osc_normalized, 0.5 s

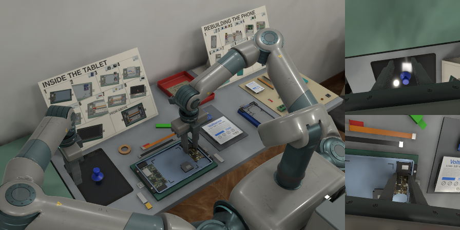R 486 -55 31, 0 -12 -99, -5 -99 12, 33. L 581 373 69, -1 0 -100, 100 0 -1, 50. Camera -208 574 1022, 59 -46 -66, -59 -81 3

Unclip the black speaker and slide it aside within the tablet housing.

[0.031, -0.003, -0.001, 0.000, 0.000, 0.000, 0.49, -0.003, 0.000, 0.001, 0.000, 0.000, 0.000, 0.21]
